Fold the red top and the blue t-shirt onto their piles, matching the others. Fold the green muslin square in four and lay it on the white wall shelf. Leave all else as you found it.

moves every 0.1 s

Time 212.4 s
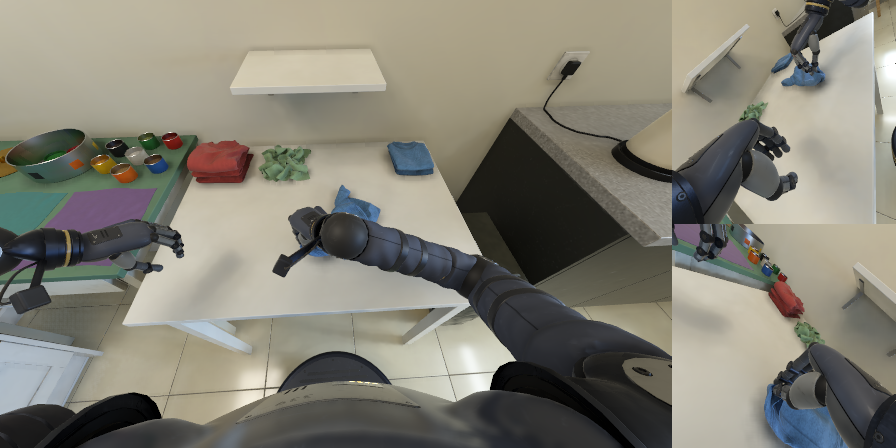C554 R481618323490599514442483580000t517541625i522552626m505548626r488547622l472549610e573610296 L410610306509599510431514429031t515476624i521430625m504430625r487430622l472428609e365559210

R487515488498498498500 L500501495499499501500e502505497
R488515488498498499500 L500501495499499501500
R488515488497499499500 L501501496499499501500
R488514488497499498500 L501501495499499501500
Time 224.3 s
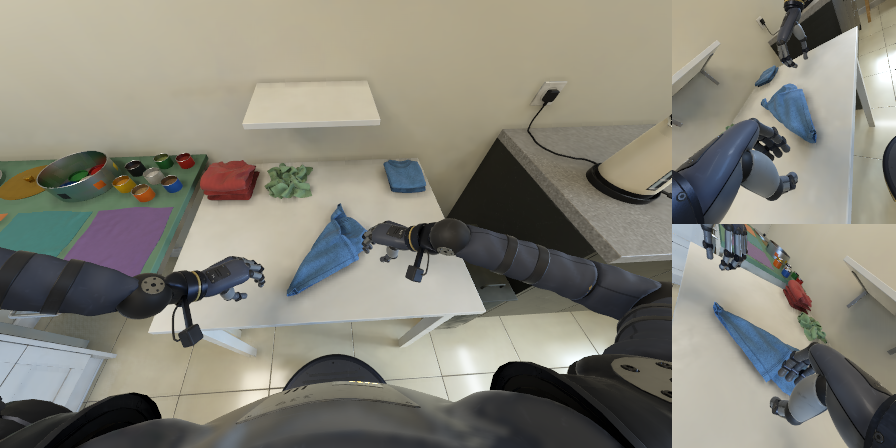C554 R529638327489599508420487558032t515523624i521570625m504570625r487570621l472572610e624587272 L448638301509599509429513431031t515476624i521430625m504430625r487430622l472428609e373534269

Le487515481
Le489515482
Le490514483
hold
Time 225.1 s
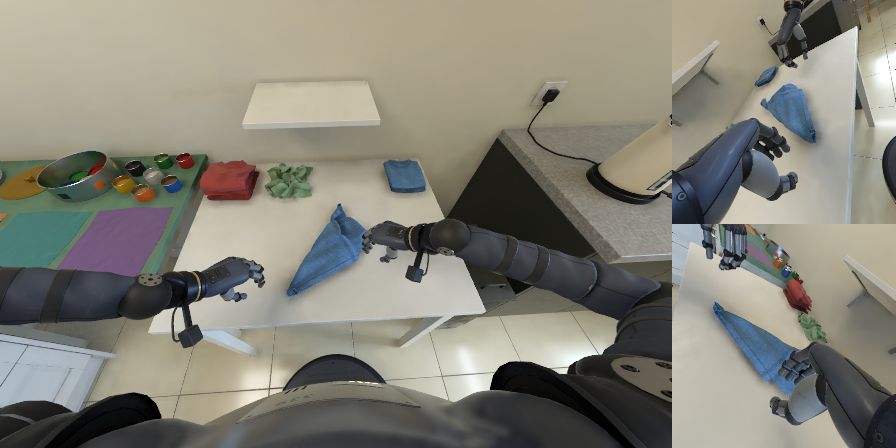C554 R529639326489599507420487558032t515523624i521570625m504570625r487570621l472572610e624587272 L447639301509599510429513431031t515476624i521430625m504430625r487430622l472428609e368541261

L494499502501498501500
L488498504502495502500
L483498506503493503500
L478497507503491503500
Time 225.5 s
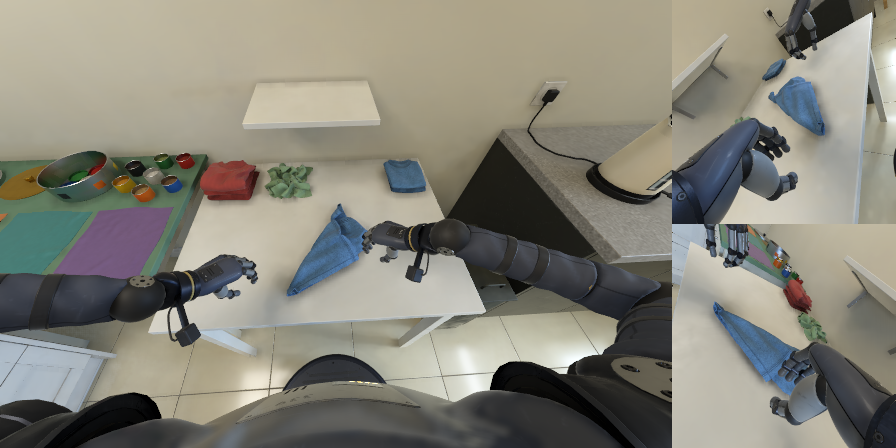C554 R529639326489599507420487558032t515523624i521570625m504570625r487570621l472572610e624587272 L442638303505599513434514426031t515476624i521430625m504430625r487430622l472428609e367541257

L473497508504488504500e492503474
L470497508504486505500e492508470
L470497506504485504500e493510469
L471498503504484504500e494512469
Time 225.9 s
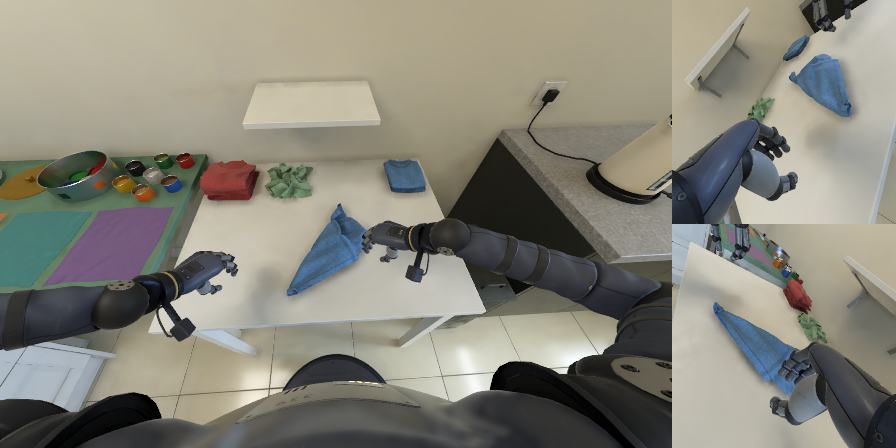C554 R529638327489599508420487558032t515523624i521570625m504570625r487570621l472572610e624587272 L429637307496598520450515415031t515476624i521430625m504430625r487430622l472428609e364544244

L473500501503483504500e495517468
L477502499501483502500e498524468
L483504498501484501500e499529471
Re500501500 L491506496500485500500e501534475
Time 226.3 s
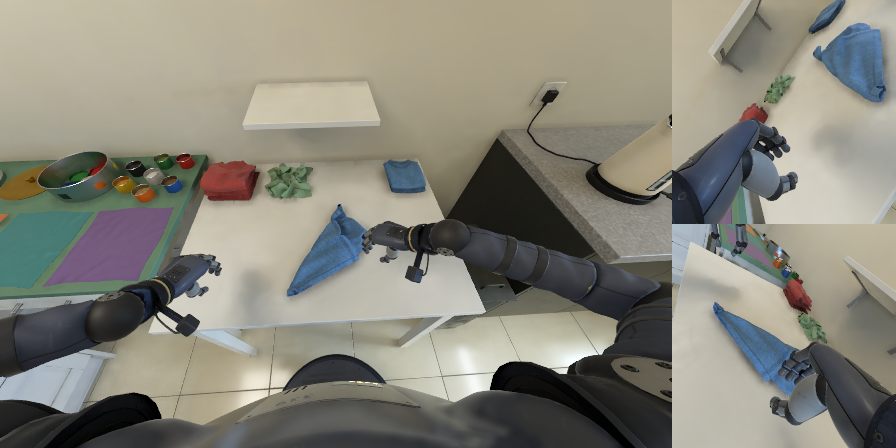C554 R529639326489599507420487558032t515523624i521570625m504570625r487570621l472572610e624587272 L420638306489597520472516405031t515476624i521430625m504430625r487430622l472428609e362554231

L501508496498487499500e503540480
L511508498497490497500e507545486
L520509497497493496500e509545493
L527508498496496496500e511544500
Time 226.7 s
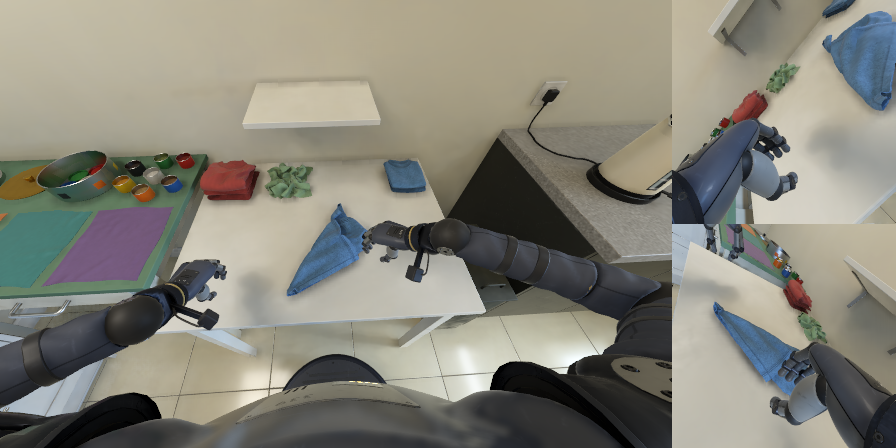C554 R529638326489599508420487558032t515523624i521570625m504570625r487570621l472572610e624587272 L425641304491599514486513402031t515476624i521430625m504430625r487430622l472428609e365571225

L533506500496499495500e514543507
L538504501496501495500e515540513
L539502501496503496500e515536518
L539498501496505497500e515532521
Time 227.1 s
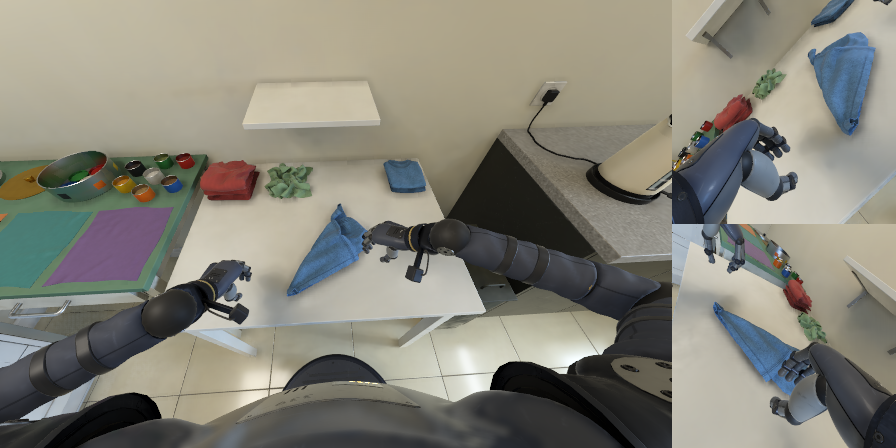C554 R529639326489599508420487558032t515523624i521570625m504570625r487570621l472572610e624587272 L440643305497600509485508401031t515476624i521430625m504430625r487430622l472428609e371589230

L538497500497507497500e515526522
L535495499498508498500e514521522
L530495499498507499500e512517521
L525495499498506499500e511513518
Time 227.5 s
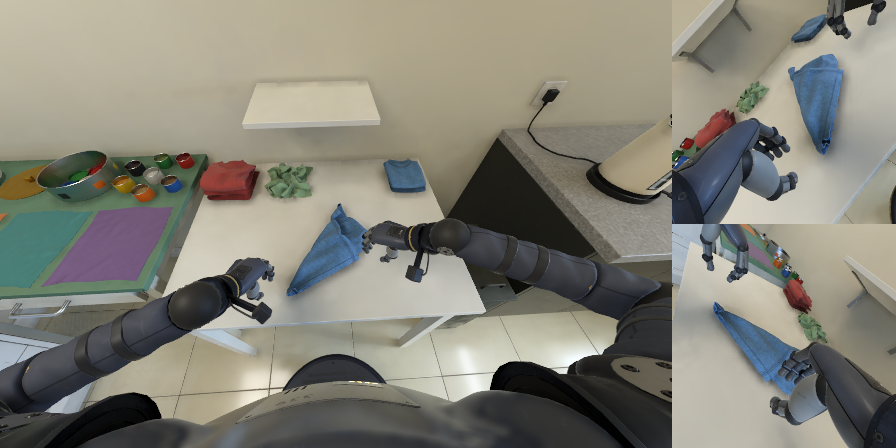C554 R529638326489599508420487558032t515523624i521570625m504570625r487570621l472572610e624587272 L456641304500600504474504404031t515476624i521430625m504430625r487430622l472428609e377599239

L519496499499505499500e508509514
L513497498499504500500e505505510
L507498499500503500500
L503499500
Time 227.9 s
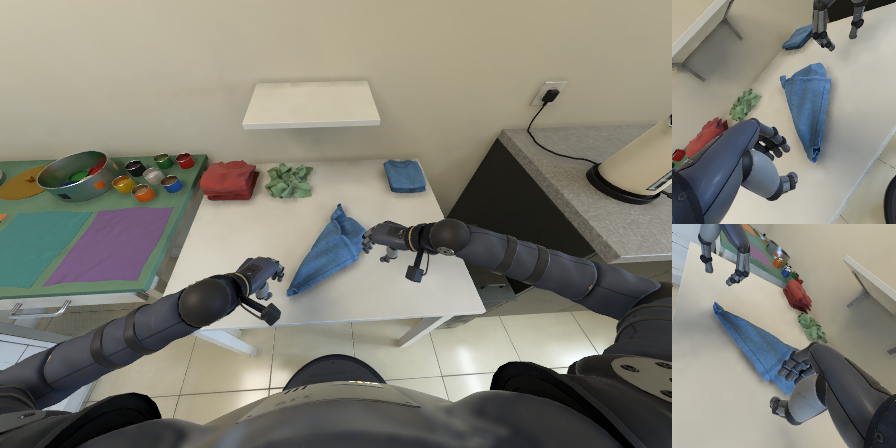C554 R529638326489599508420487558032t515523624i521570625m504570625r487570621l472572610e624587272 L461640304501600504469504405031t515476624i521430625m504430625r487430622l472428609e380602244

hold
L500500500
hold
R499500500501500501500t500503500i500497500m500497500r501498500l500498500
R497502500502502501500t501506499i500496499m500499500 L502501500499499500500
R494504501502505502500t500503500i500498500m500498500 L504503500499498500500
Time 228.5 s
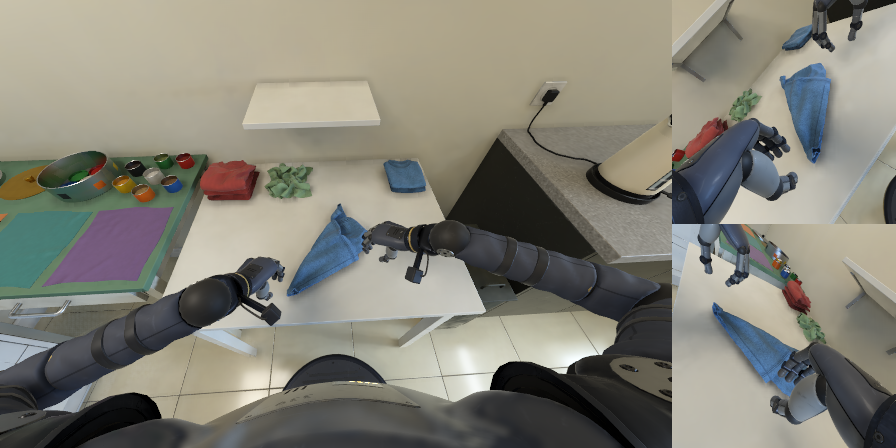C554 R528639327488599509421485559028t515526624i521568625m504568625r488569621l472571610e624588272 L461640304501600503469503405031t515476624i521430625m504430625r487430622l472428609e380602244

R489507502504508504500t500507499i500496499m500499500r500499500 L506506501499497500500
R486509503506511505500t500499501i500500501 L508508501499496500500
R486512503506512506500t500504499i500497499m500498499 L509510501499496500500
R486513504506512506500t500497501i500502500m500500501 L508512501499496501500
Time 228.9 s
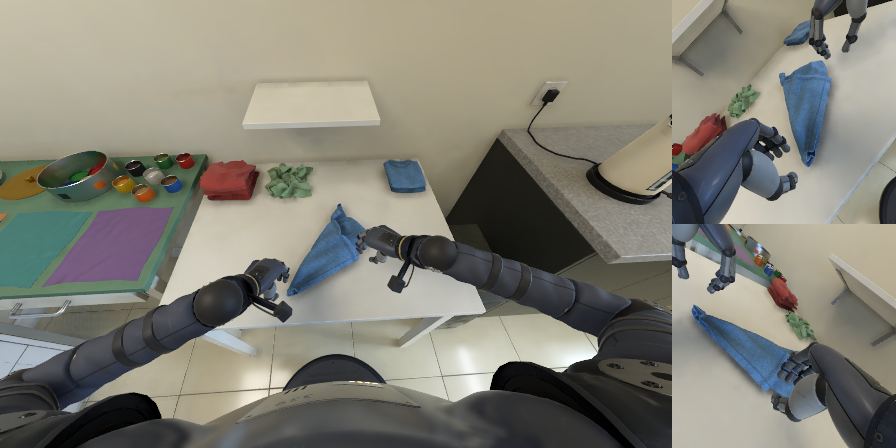C554 R523643328483597518432476569023t515529624i521566625m504567625r488568621l472570610e620598268 L464644304501600502474502403031t515476624i521430625m504430625r487430622l472428609e385608245

R487515504506513505500 L507513501499496501500
R488516504507513505500m500501501 L506514500499496500500
R490517504506511505500e480529479 L505515500499496500500
R491518504505509504500t500499500e481524481 L505515500499496500500
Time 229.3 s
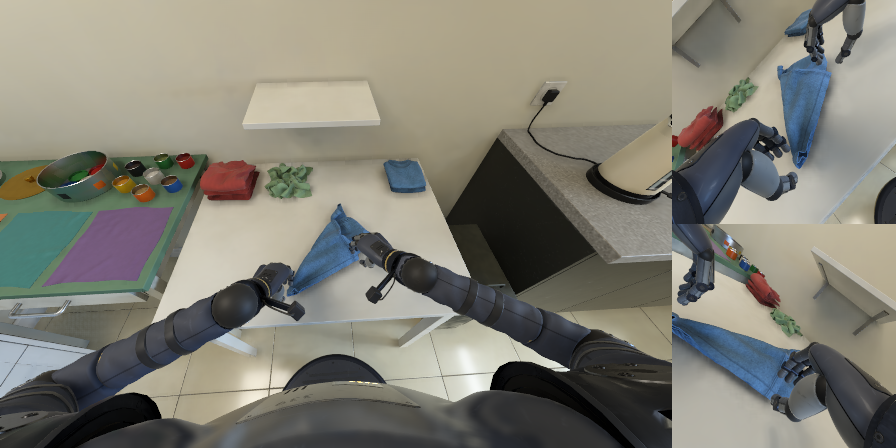C554 R517649330480594529447465577025t515527624i521567625m504567626r488568621l472570610e611611259 L467650304500600500480500402031t515476624i521430625m504430625r487430622l472428609e390612245

R492521505505507503500e480522483 L504518500499496500500
R492522504504505502500e480519484 L503519500500497500500
R494518503503504501500 L502516500501497500500
R496512502 L501511500
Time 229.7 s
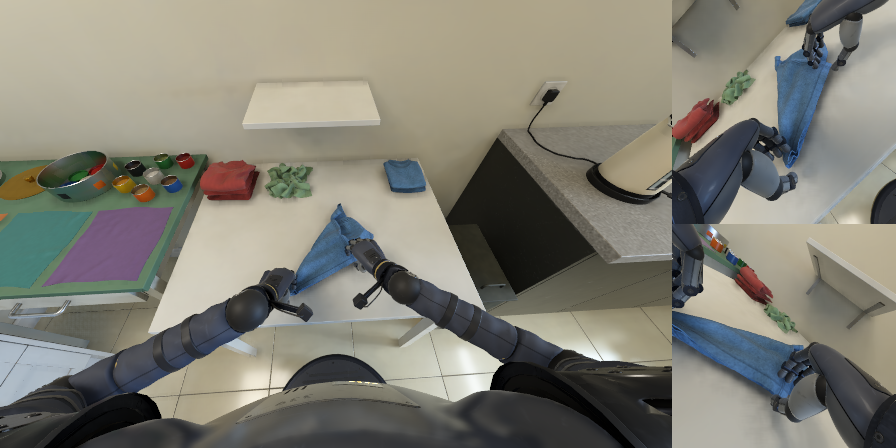C554 R514658332479591536455459579026t515526624i521567625m504568626r488568621l472570610e603619253 L468657304500600500485500401031t515476624i521430625m504430625r487430622l472428609e393615243

L501506500500499500500
R500502500
hold
hold
